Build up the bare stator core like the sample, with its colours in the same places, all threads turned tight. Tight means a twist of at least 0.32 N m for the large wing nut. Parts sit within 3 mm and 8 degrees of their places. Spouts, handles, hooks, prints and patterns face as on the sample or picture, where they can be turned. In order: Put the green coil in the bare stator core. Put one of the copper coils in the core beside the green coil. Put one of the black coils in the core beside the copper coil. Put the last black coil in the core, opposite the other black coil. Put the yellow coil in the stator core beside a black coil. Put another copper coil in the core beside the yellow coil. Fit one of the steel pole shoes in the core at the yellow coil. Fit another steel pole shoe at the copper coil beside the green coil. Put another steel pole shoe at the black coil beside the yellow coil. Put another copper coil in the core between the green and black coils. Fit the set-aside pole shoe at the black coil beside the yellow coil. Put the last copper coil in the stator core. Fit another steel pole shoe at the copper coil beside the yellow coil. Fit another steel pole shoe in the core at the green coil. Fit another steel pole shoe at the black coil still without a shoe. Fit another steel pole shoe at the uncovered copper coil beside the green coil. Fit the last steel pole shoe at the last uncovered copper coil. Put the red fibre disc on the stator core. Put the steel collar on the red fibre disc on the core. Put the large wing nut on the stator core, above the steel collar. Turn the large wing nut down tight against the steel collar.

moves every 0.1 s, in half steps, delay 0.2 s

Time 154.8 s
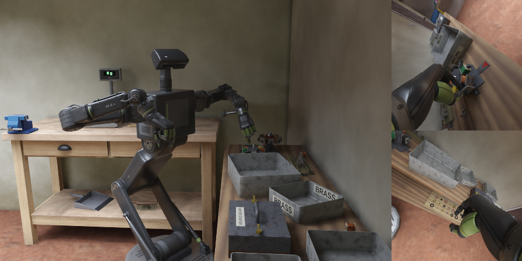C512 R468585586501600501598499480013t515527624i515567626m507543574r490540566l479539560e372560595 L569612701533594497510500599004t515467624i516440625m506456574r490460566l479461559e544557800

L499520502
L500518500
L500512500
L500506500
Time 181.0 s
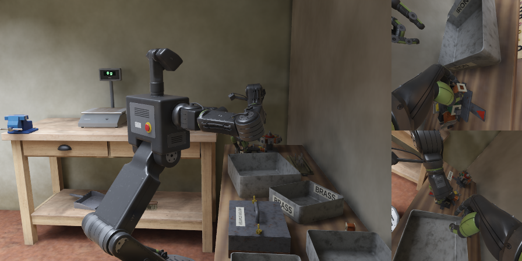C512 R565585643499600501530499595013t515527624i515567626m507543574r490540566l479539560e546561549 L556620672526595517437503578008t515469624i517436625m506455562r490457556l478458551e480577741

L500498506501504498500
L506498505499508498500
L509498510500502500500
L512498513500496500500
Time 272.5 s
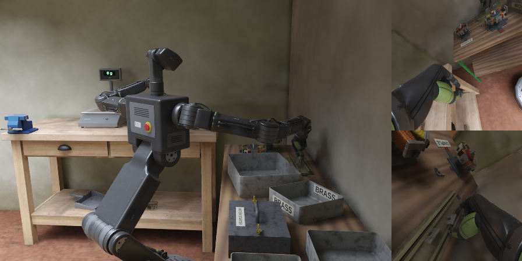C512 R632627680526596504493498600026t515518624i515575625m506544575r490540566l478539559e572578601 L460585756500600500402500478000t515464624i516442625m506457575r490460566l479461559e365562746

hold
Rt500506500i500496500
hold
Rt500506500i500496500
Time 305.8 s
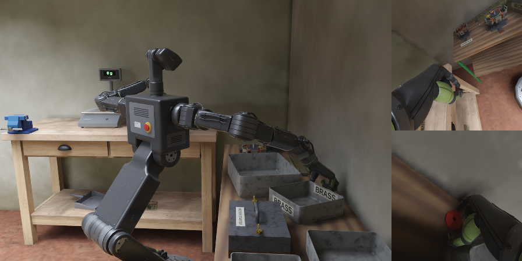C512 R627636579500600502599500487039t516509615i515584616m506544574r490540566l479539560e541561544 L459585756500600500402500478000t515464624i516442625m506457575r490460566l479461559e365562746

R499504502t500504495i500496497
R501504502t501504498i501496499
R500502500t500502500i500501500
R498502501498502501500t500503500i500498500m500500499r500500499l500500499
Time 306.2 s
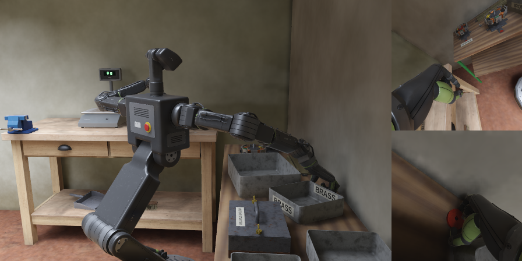C512 R627638579500600502599500487030t515515608i516578608m506544574r490540566l479539560e541561545 L459585756500600500402500478000t515464624i516442625m506457575r490460566l479461559e365562746

Rt500504500i500496499m500500497r500500497l500500497
hold
Rm500500497r500500497l500500497
Rm500500497r500501497
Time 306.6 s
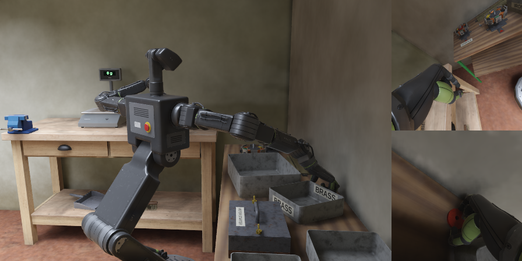C512 R627639579500600501599500486029t516516607i516578608m506544573r490540565l479539559e542561545 L459585756500600500402500478000t515464624i516442625m506457575r490460566l479461559e365562746

Rm500500497l500501498
hold
hold
R501490502
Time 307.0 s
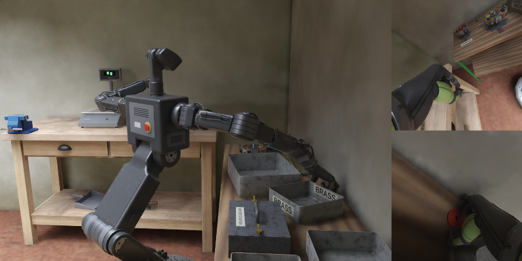C512 R627639579500600501599500486029t515516607i516578607m506544570r490540561l479539556e542561545 L459585756500600500402500478000t515464624i516442625m506457575r490460566l479461559e365562746

R499474502500498500500
R495448512t501504499m500500499r500501499l500500499
R490426524500498500500t501505499i501495499m500500498r500501498
R482418543500496500500t500506498m500500497l500501498e486500489
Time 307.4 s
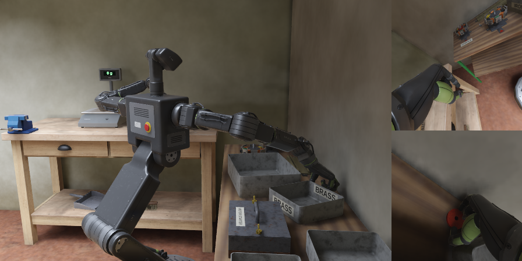C512 R627635580500600501599500487029t516516608i516577608m506544568r490541561l478540555e541561544 L460585756500600500402500478000t515464624i516442625m506457575r490460566l479461559e365562746

R472422559500492500500i501494498r500501498e492506494
R465434571500492500500t500508498i501492498m500501498r500501498l501501498
R463444578500492500500m500501498r499501498
R460452583500492500500
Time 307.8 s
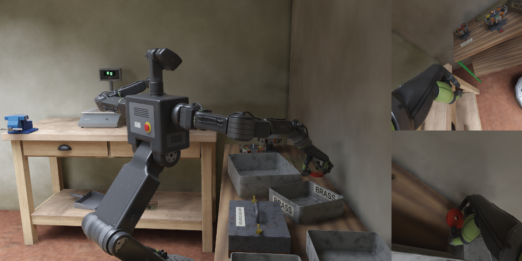C512 R622618590500600501600500491029t516517607i516578608m506544565r490542558l478541553e538561542 L459585756500600500402500478000t515464624i516442625m506457575r490460566l479461559e365562746

R458458584500492500500
R457464586500492500500
R456470589501492502500
R454474591501490502500
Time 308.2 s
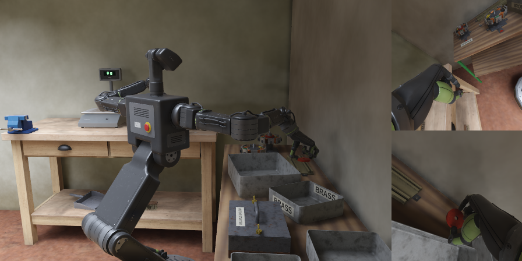C512 R613609608501600501600499497029t516517607i516578608m506545564r490543557l479542552e541561545 L459585756500600500402500478000t515464624i516442625m506457575r490460566l479461559e365562746

R456478590500490500500
R456480590500492500500
R454484591500492500500
R454486591500490500500e549500560
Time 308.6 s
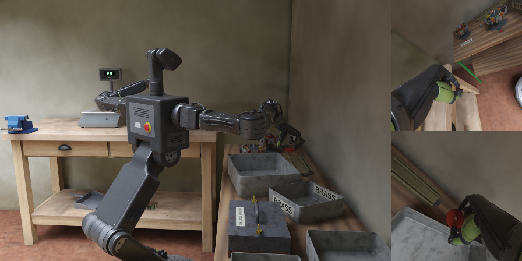C512 R603603627500600501600500504029t516517607i516578608m506545564r490543557l479542552e550562552 L459585756500600500402500478000t515464624i516442625m506457575r490460566l479461559e365562746

R454490589500490500500e547496567 Le498496499
R454492591501492502500e545496574 Le499500498
R454496591501492502500e545500580
R454500591500490500500e542502584
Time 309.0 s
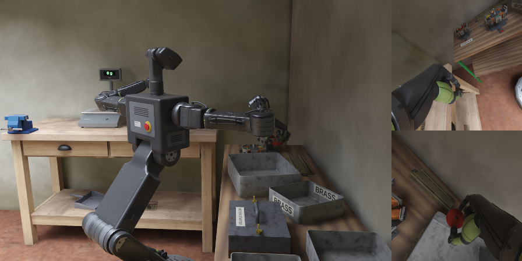C512 R593601647500600501599500511029t516517607i516578608m506545564r490543557l479542552e561562565 L459585756500600500402500478000t515464624i516442625m506457575r490460566l479461559e365562746

R454502591502490499500e535502588
R456506590502490499500e530502591
R457512588500490500500e522502594
R458522582500492500500e516508587
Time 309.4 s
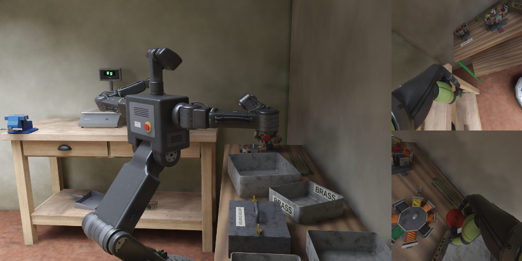C512 R582601668500600502598500518029t516517607i516578608m506545564r490543557l479542552e570562584 L459585756500600500402500478000t515464624i516442625m506457575r490460566l479461559e365562746

R462530574502492499500e508514577
R475532547502494499500
R488526522502496499500
R497516505
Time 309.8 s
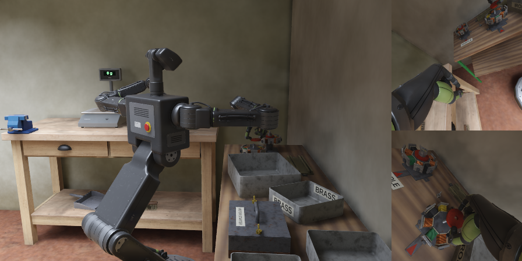C512 R574607685500600501597500524029t516517607i516578608m506545564r490543557l479542552e573564603 L459585756500600500402500478000t515464624i516442625m506457575r490460566l479461559e365563747

hold
hold
R499498496
hold
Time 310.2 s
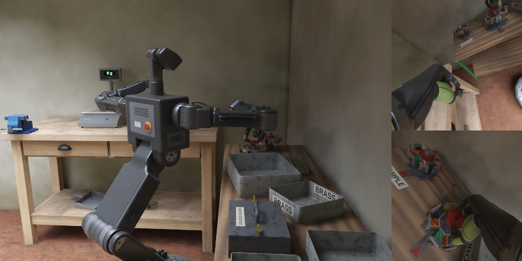C512 R573610687500600502597500525029t516517607i516578608m506545564r490543557l479542552e573566606 L459585756500600500402500478000t515464624i516442625m506457575r490460566l479461559e365562746

R496496495502500501500
R496496493507500502500
R496496493509500502500
R496496493509500502500
hold
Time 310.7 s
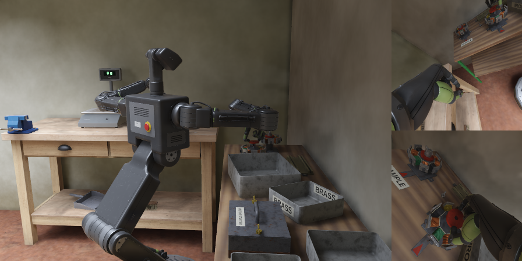C512 R573610687499600503597500525029t516517607i516578608m506545564r490543557l479542552e573566605 L459585756500600500402500478000t515464624i516442625m506457575r490460566l479461559e365562746

R499498496502500501500
hold
hold
hold
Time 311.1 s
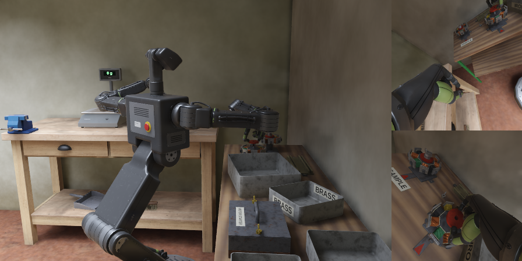C512 R572609686498600508597500525029t516517607i516578608m506545564r490543557l479542552e573566602 L459585756500600500402500478000t515464624i516442625m506457575r490460566l479461559e365562746

hold
R499500496
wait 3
R500508500
R502516499501500502500
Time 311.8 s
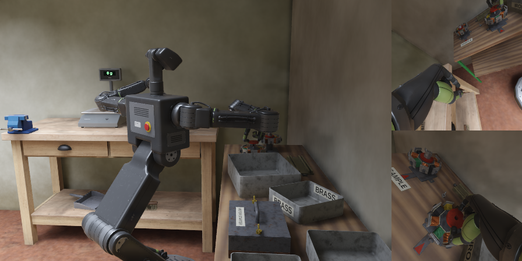C512 R572610686498600508597500525029t516517607i516578608m506545564r490543557l479542552e573567602 L459585756500600500402500478000t515464624i516442625m506457575r490460566l479461559e365562746

R502524499
R499528498t499507498m500500499r500501499l500500499
R499524498
R499514498
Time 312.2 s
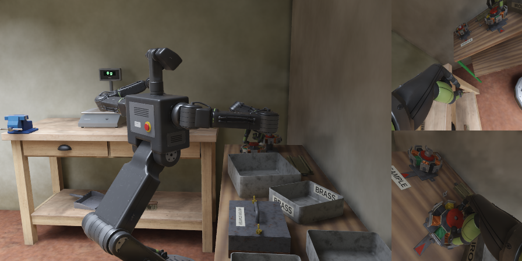C512 R572613686497600508597501525029t516517607i516578608m506545564r490543557l479542552e573568602 L459585756500600500402500478000t515464624i516442625m506457575r490460566l479461559e365562746

R499506498
hold
hold
R499498498t500504499i501496499
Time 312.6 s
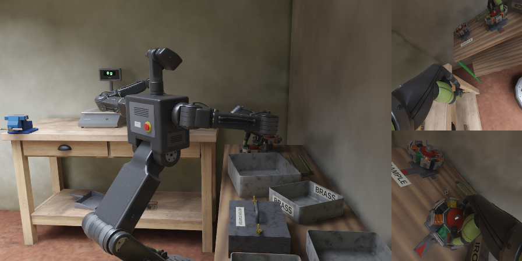C512 R572617686497600509597501525029t516517607i516578608m506545563r490544556l478542551e573570602 L459585756500600500402500478000t515464624i516442625m506457575r490460566l479461559e365562746

R499494498t501500500i500499500
R499490498t500498501i500502502
R499484498t499495503i499505505
R501476496t498494506i499506507m500499503r500499502l500499501
R502468491t500501501i500495497m500499512r500497510l501497509
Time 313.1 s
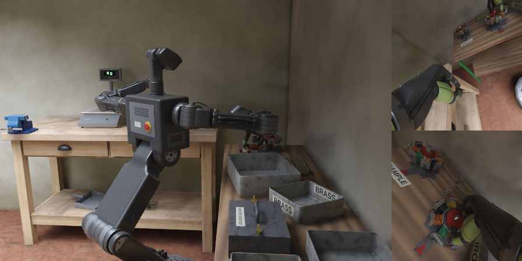C512 R572616686497600508597501525029t516517608i516578608m506545563r490544556l478542551e573570602 L459585756500600500402500478000t515464624i516442625m506457575r490460566l479461559e365562746

R506458465500504500500t501505495i500494494e499472469
R512452436500506500500t501505495
R515458412500506500500t500503497i500498499
R518468399498506501500t500502499i500499500
